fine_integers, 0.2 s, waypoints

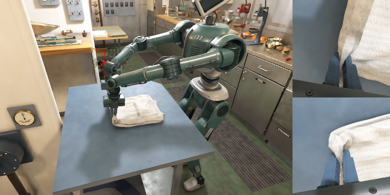R 606 -95 884, 11 0 -99, -99 -1 -11, 7. L 607 98 884, 12 -1 -99, -99 -1 -12, 7. Base. Camera 652 917 1490, -24 -82 -52, -96 28 0
60564,-9497,88360,-21699,21588,-1242,738,60734,9835,88405,-21799,21490,-1348,728,0,0,0

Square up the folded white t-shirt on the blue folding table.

62008,-9507,87359,-21610,21506,-1290,480,62084,9863,87304,-21767,21456,-1464,462,-25,-1,0
